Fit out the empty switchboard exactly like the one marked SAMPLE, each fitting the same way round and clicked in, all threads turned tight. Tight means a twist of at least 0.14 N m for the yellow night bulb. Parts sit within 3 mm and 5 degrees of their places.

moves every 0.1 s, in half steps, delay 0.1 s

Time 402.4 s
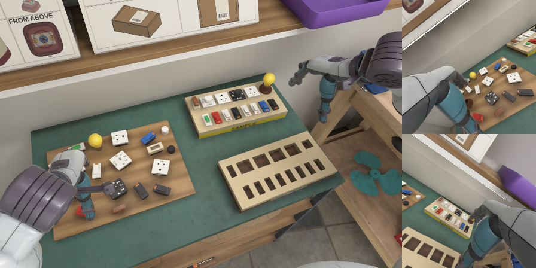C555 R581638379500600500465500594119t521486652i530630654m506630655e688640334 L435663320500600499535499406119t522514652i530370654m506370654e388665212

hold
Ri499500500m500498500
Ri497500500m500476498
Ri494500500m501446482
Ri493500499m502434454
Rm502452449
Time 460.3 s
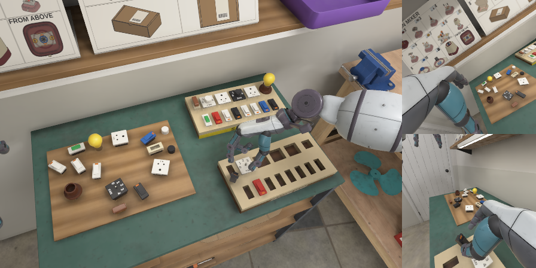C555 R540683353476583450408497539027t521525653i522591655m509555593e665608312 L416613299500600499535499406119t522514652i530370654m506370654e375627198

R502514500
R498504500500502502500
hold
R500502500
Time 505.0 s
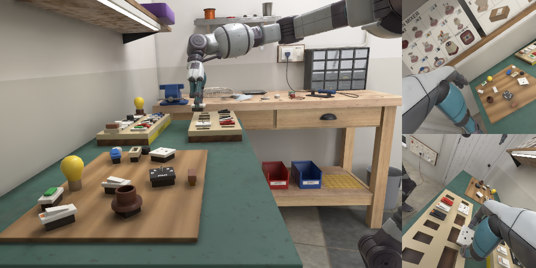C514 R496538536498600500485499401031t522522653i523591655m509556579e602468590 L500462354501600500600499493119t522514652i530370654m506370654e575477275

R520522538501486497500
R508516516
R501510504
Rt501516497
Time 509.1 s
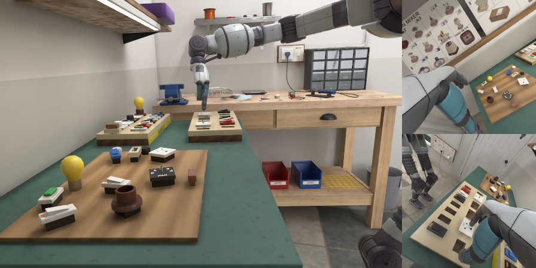C514 R501541557500599514496514401047t522512653i522604655m509554592e605466591 L500462354501600500600499493119t522514652i530370654m506370654e575477275

R499520504504500499500
R500526500
R500528500
R501532502
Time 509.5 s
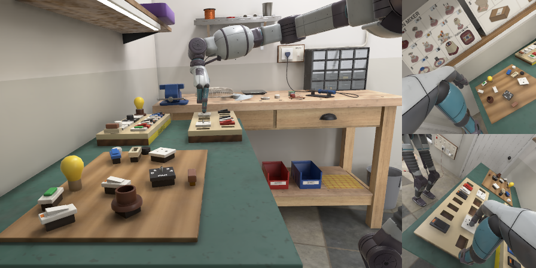C514 R501544558501599516496516401046t522512653i522603655m509554593e604467591 L501462353501600500600499493119t522514652i530370654m506370654e575477275

R501534504
R499534504
Ri500505501
Ri500506501
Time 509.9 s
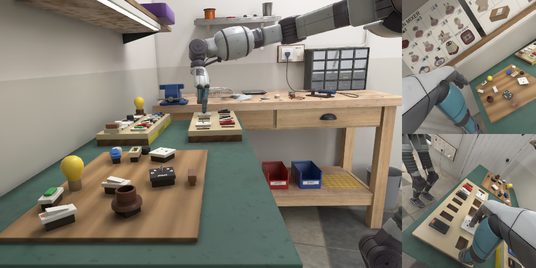C514 R501545557500599514496514401044t522512653i521600654m509554593e604468591 L501462353501600500600499493119t522514652i530370654m506370654e575477275

Ri499507501
R500530506
R500520506t500497500i500512500
R499510504t499493500i500517500
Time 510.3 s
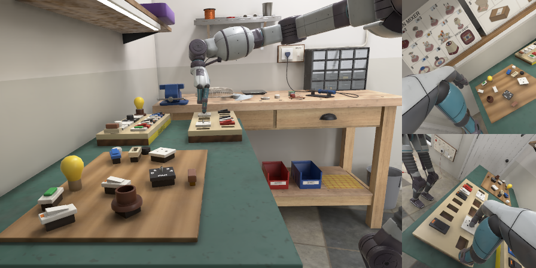C514 R501545558500599513496513401045t522512653i521600654m509554593e604468591 L501462353501600500600499493119t522514652i530370654m506370654e575477275

R498498501t500491500i501521499
R497488491506504500500t500493500i501522499
R491478467504514501500i501516498
R486470441503528501500i500498500e498484501
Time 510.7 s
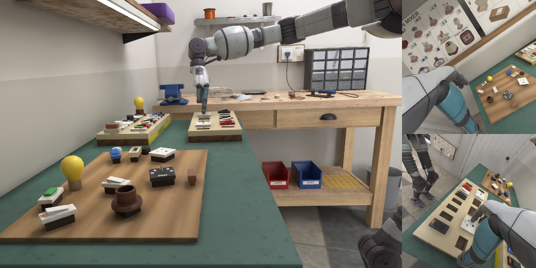C514 R501544558501599515495515401063t522504653i522620654m509554593e604468591 L500462354501600500600499493119t522514652i530370654m506370654e575477275

R480480412500542500500i500491501e496486499
R472492389496552501500i499490501e490494497
R468500378494558502500e483500493
R468500373495560504500e478498491
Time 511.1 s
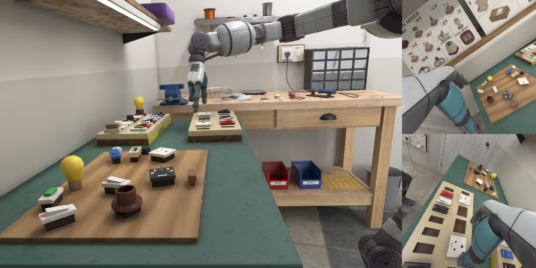C514 R496540537506599514462515409062t521502653i521615655m509554593e602466591 L500462353501600500600499493119t522514652i530370654m506370654e575477275

R472502376496558506500i500499500e473498488
R474500382496554506500e465498485
R473498387496552506500e457498479
R474500388496552506500e453510476
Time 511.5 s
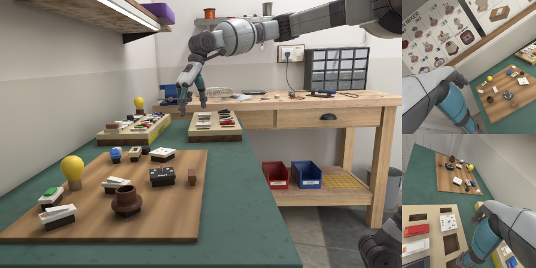C514 R489539511509599508428512432061t521502653i521613655m509554593e596465588 L500462354501600500600499493119t522514652i530370654m506370654e575477275

R473502387496552508500e446540466
R474504382498554507500e435560455
R472502376498558507500
R470502371498560507500
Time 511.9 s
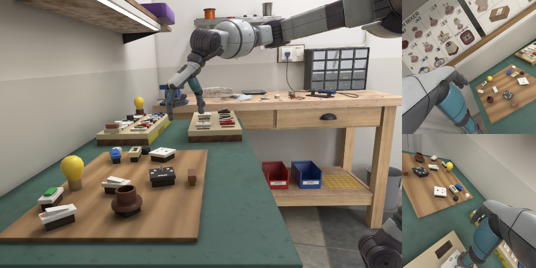C514 R484539486508600502407508465061t522502653i521613655m509554593e583472580 L500462354501600500600499493119t522514652i530370654m506370654e575477275

R468500367501560508500e393532406
R468500367503562508500e386530387
R471502368503562508500e387530370
R472508370503560508500e393532357
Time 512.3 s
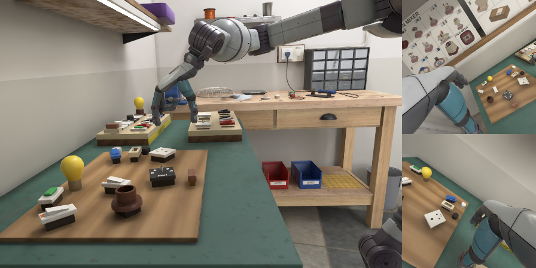C514 R477539459504600498401504509061t522502653i521613655m509554593e562479561 L500462354501600500600499493119t522514652i530370654m506370654e575477275

R475514380504554505500e407522355
R480522401504544505500e429510375
R484522431504532505500e454508404
R494524464503518501500e476512445
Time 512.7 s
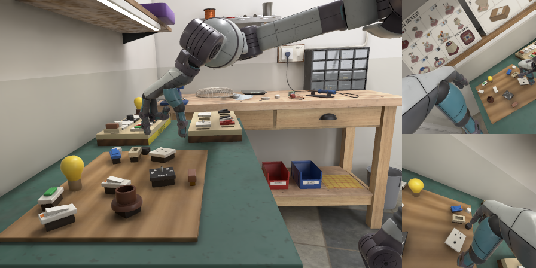C514 R471543436500600498410501544061t522502653i521613655m509554593e543483533 L500462353501600500600499493119t522514652i530370654m506370654e575477275

R497514486
R499510498501502502500
hold
hold
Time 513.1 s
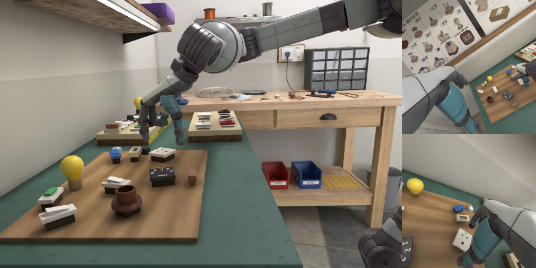C514 R471546433500600499413500549061t522502653i521613655m509554593e540485525 L500462354501600500600499493119t522514652i530370654m506370654e575477275

hold
hold
Re494470500
Re487444500
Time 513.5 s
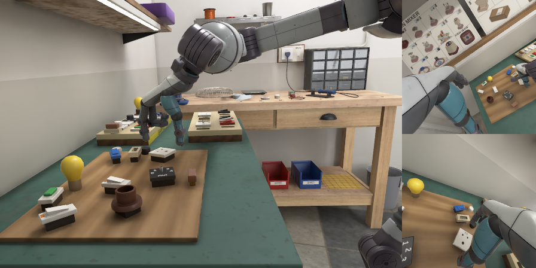C514 R471546432499600499413500549061t522502653i521613655m509554593e540486525 L500462353501600500600499493119t522514652i530370654m506370654e575477275

Re487436498
Re488440496
Re489438493
Re490438491
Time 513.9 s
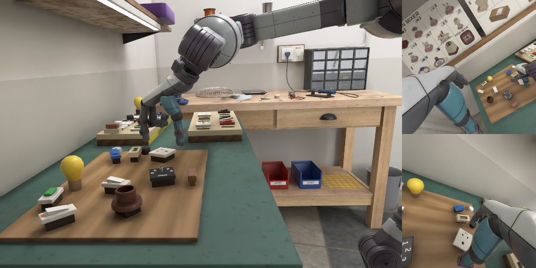C514 R471546432499600499413500549061t522502653i521613655m509554593e537473525 L500462354501600500600499493119t522514652i530370654m506370654e575477275

Re493450492
R499498503
hold
hold
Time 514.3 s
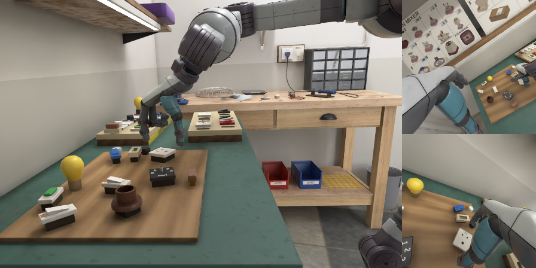C514 R471546433500600499413500549061t522502653i521613655m509554593e536464524 L500462353501600500600499493119t522514652i530370654m506370654e575477275

hold
hold
R499518498t500503500i500496500
R499534498t500507500i500493500
R499538498t500510500i500490500e497516492
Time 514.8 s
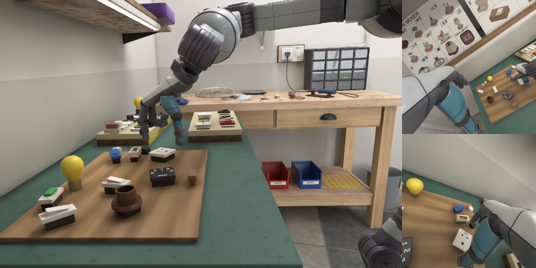C514 R471547433500600499413500549060t522503653i521612655m509554593e536464523 L500462354501600500600499493119t522514652i530370654m506370654e575477275

R500530500499498498500t500511500i500490500
R500518500t500511500i500489500
R503510501500500500500t499510500i500489500
Rt500509500i500494500
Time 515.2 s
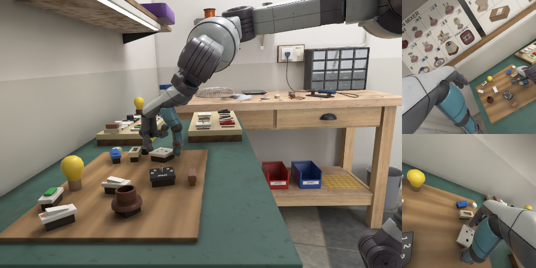C514 R471553432501600499413501548041t522515653i521600655m509554593e535467523 L500462354501600500600499493119t522514652i530370654m506370654e575477275

R500502500t500508500i501495500
Rt500498500i500499500
Rt500507499i501488499m500500498
Rt502519496i503477495m500500496
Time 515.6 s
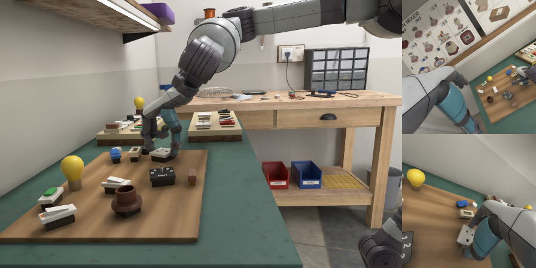C514 R471554432500600499413501549032t521522654i522594655m509554593e535468522 L500462354501600500600499493119t522514652i530370654m506370654e575477275

R500498500t503529493i505470492
R501488502i504473493m500500496
R501472504500496500500t502530493i504472493m500500496
R505452513500482500500t502528494m500500496
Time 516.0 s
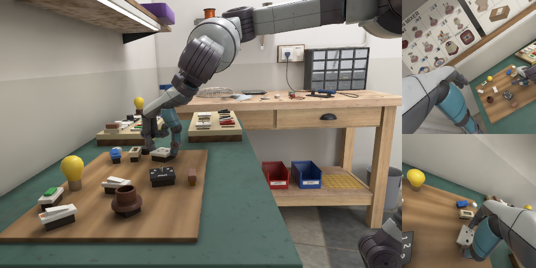C514 R471553432500600499413501549029t521523653i522590654m509554588e535467523 L500462354501600500600499493119t522514652i530370654m506370654e575477275

R509438526500466500500t502527495i504474494m500500496e522452558
R515438542499450498500t502524495i503476494m500500496e541446587
R518448553499436498500t502522496i503478495m500500496e555456604
R519468561499430498500t502520496i503480496m500500496e566470610
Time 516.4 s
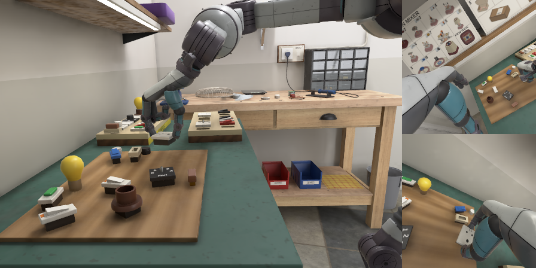C514 R473542437501600500404501527029t521523653i522591654m509554583e540459534 L500462353501600500600499493119t522514652i530370654m506370654e575477275

R522488562499426498500t502519497i503481497m500501497e570484605
R519494561497424499500t501518497i502482497e573484595
R520500559497426497500t501517497m500501499e569478582
R518500553497434497500t501516498i502484497e554460557
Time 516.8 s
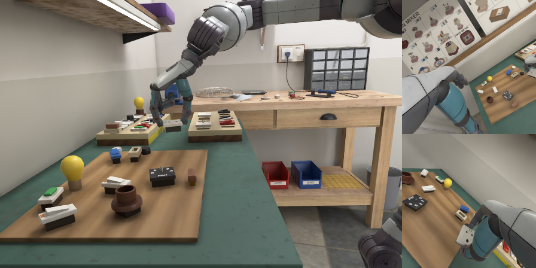C514 R477537450500600501404501474030t521522653i522591655m509555579e554453555 L500462354501600500600499493119t522514652i530370654m506370654e575477275

R516500547497442497500t501514498i502485497e537442534
R513498544497446499500t501513498i502487497e528436520
R512502540497450499500t501513498i502487498e523466517
R509498539497454499500t501514498i502486498
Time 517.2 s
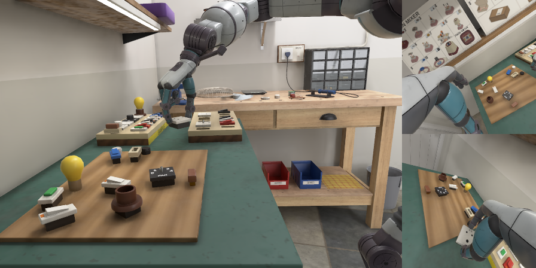C514 R481537460501600501425501434031t521522653i522591655m509555579e563443563 L500462354501600500600499493119t522514652i530370654m506370654e575477275

R511500538499454496500t501519497i502482497
R514502540499450496500i502481496
R515500542499446498500t501517497i502483496
R516500545497442499500t501516498i502484497e514548516
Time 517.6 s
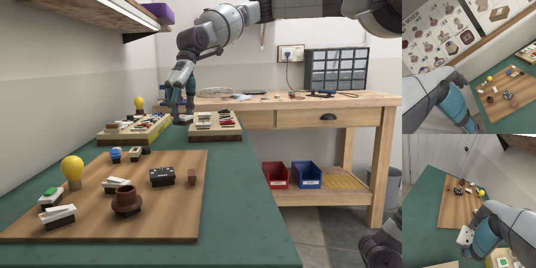C514 R483537468500600501452501412030t521522653i522591655m509555579e567447569 L500462354501600500600499493119t522514652i530370654m506370654e575477275

R518500551497436497500i502485497e505542507
R520502557499428496500t502517497i502484497e497536499
R520502559501424497500e488528489
R520498559501424497500e481518483
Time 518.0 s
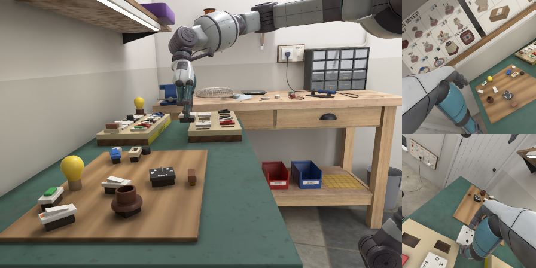C514 R487537479500600500497500400031t521522653i522591655m509555579e569457571 L500462354501600500600499493119t522514652i530370654m506370654e575477275

R520500559501426496500e476512479
R520500559501426496500e476506479
R520500559501424497500e475502477
R520500559503424497500e475498477
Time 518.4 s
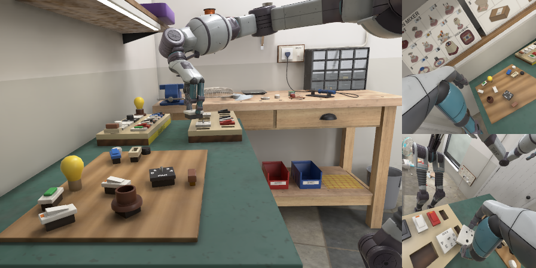C514 R492537492499600499550500414031t522522653i522591655m509555579e566460568 L500462354501600500600499493119t522514652i530370654m506370654e575477275

R520498559503424497500e478494478
R520502559503424497500e481494481
R518506557503426497500e487492486
R518516553503434497500e490496491
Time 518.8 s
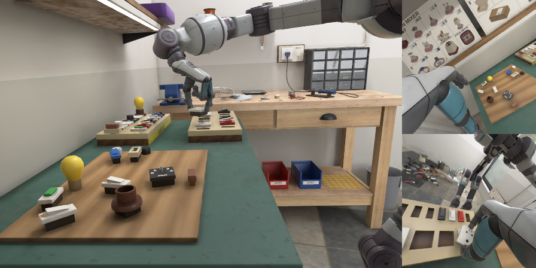C514 R496537503499600499585500448031t522522653i522591655m509555579e563459565 L500462354501600500600499493119t522514652i530370654m506370654e575477275

R515522543503446497500e494500494
R511522530504460499500
R508520516502478499500t501518497i503483497
R505516507502492499500
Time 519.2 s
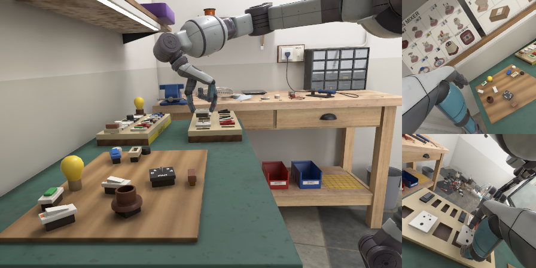C514 R499541514500600499600500492031t522522653i522591655m509555579e562459564 L500462354501600500600499493119t522514652i530370654m506370654e575477275

R501510502
hold
hold
Rt501517498i501483497
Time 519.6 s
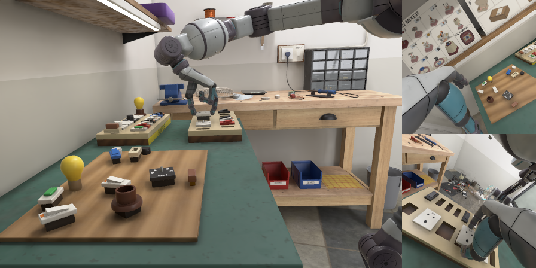C514 R500543514500600500600500496031t522522653i523591655m509555579e562460564 L500462354501600500600499493119t522514652i530370654m506370654e575477275

R502504499506498504500
R501508497512498509500
R501510496514498510500t501515497i502485497
R501508496512500509500t501514498i502486498
